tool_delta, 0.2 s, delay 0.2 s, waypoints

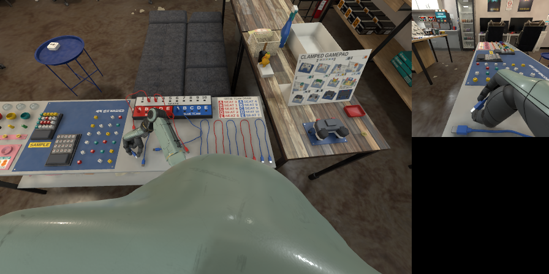R -382 820 335, -12 82 -55, -98 0 22, 12, tips 19 34 149, 21 78 150, 8 52 89, -14 49 80. Base. Camera 861, 0 88 47, 100 0 0

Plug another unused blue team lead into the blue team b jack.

R501500498500500500499t501501500i499500500m500500500r500500500
